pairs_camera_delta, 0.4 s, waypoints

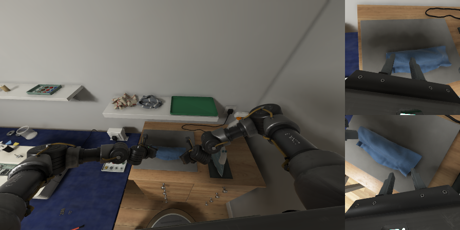R 71 254 729, -30 33 90, 80 -43 43, 44. L -123 215 762, 26 9 96, 92 28 -28, 40. Base. Head -5 45. Camera 1645, 0 -71 -71

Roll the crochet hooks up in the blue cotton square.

R: position x=-2 y=-18 z=+2 rotation rx=-2.7 ry=-8.1 rz=-12.1 grip=+16 | L: position x=+15 y=-10 z=+20 rotation rx=-4.9 ry=-5.7 rz=-3.3 grip=+4 | base forward=+0 left=+0 turn_left=+0.0
